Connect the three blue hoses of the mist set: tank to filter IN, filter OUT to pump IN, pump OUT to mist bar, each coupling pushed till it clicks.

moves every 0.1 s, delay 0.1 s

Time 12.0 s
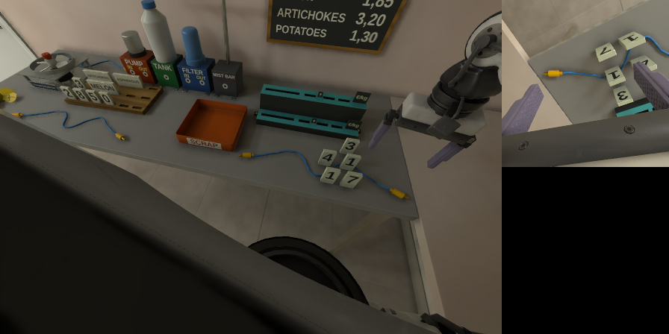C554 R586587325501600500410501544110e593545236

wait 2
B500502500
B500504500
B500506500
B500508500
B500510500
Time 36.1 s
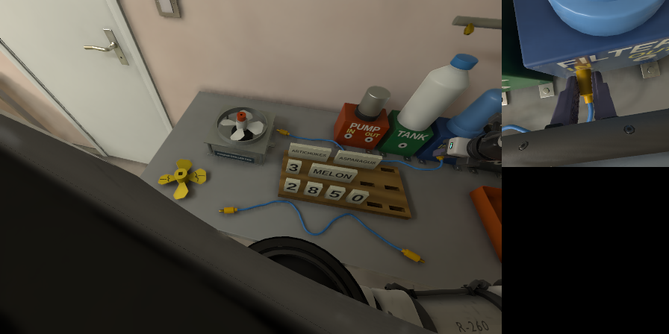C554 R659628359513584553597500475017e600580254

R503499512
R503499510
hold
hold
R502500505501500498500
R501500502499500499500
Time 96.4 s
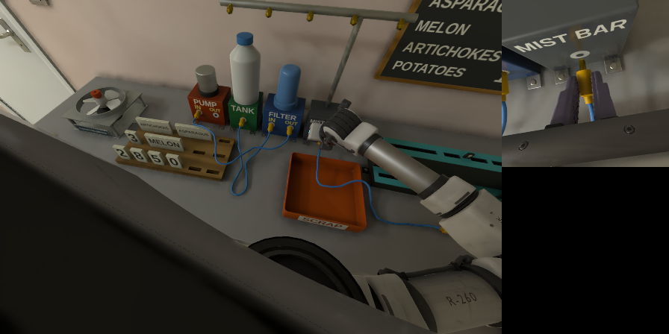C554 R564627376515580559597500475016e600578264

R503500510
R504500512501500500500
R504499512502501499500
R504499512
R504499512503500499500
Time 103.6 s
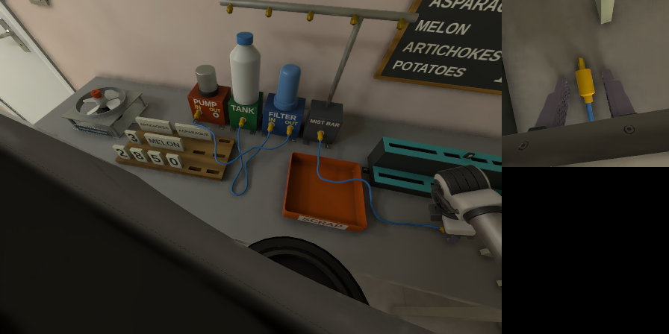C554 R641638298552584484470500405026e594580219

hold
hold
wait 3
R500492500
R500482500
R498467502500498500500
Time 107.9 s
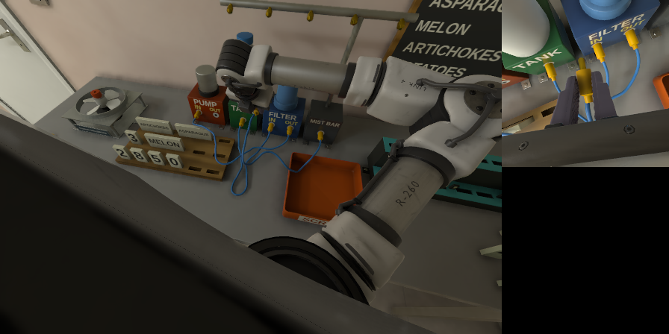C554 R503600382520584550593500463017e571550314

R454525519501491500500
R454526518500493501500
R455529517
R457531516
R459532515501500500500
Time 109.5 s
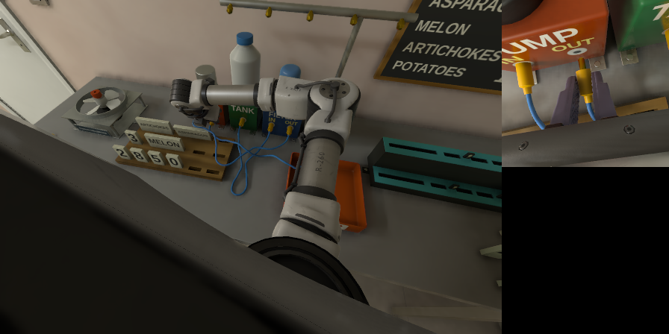C554 R466627400514584553597500475017e541565337

R502500507
R502499508
R503499510501500500500
R503499512
R503499513502499500500
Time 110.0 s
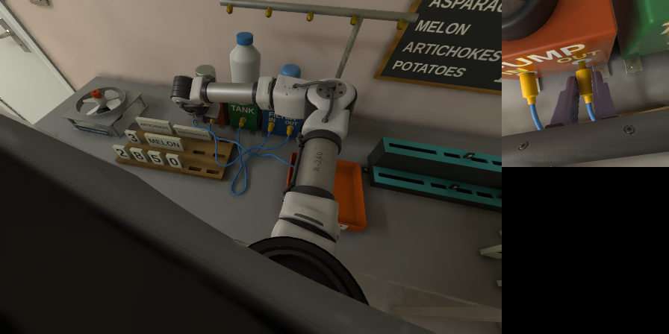C554 R466627404514584552597500475017e541565337

R503499513503499499500
R503499512
R502499510503500500500
hold
hold
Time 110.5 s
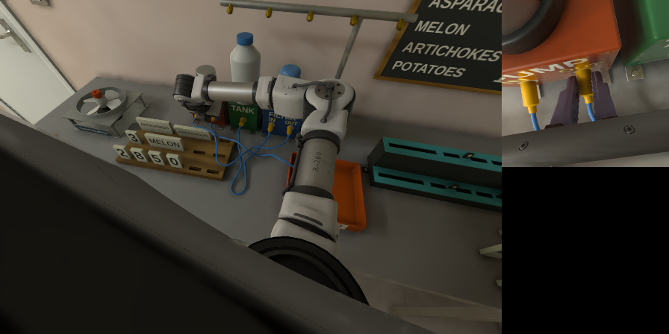C554 R467628406514584553597499475017e540566338

R501499506502500500500
R500499502501500501500
R499499500500500501500
R499499498
R499499498
hold
hold
R499499498500500500523
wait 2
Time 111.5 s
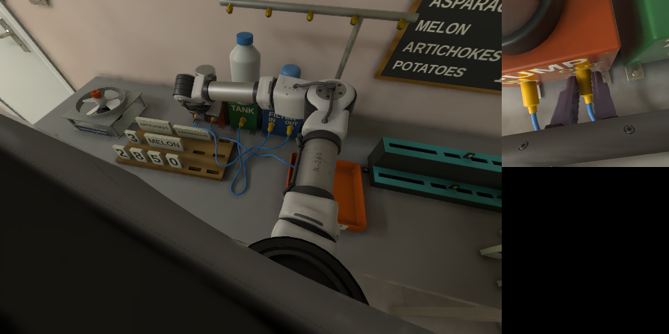C554 R467627405514584553597500475017e541565337

hold
hold
hold
hold
hold
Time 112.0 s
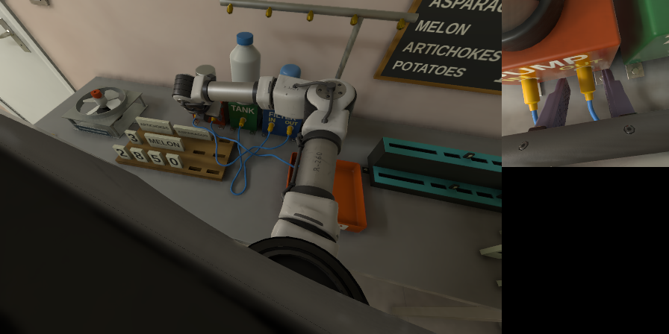C554 R467627405513584553597500475040e541565337

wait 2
R500495498
R499488495
R497478490
R496471485
R495466481
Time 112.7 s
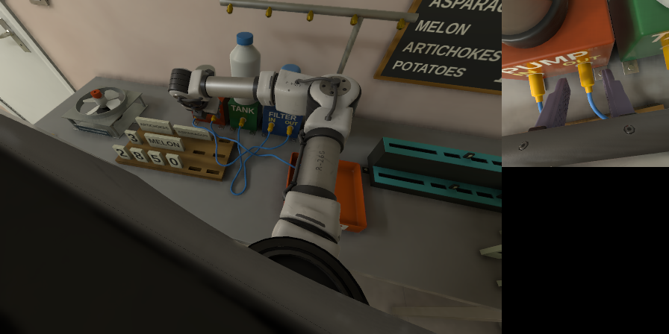C554 R466619401513584553597500475040e541561336

R494467477
R493469475
R494472476
R496479482
R497487488
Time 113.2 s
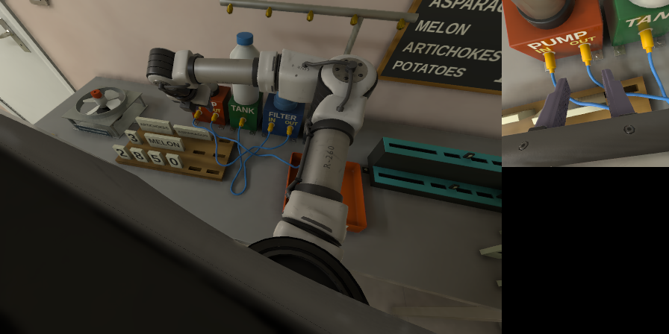C554 R463604389513584553597500475040e542552334

R498494495
hold
hold
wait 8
R500500499
hold
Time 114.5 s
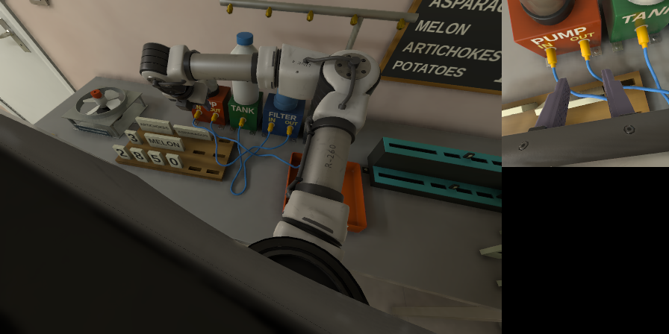C554 R462602388513584553597500475040e542551333

hold
hold
hold
hold
hold
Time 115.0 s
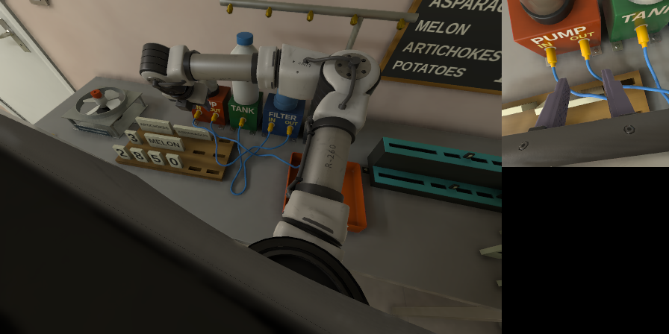C554 R462602388513584553597500475040e542551333

done
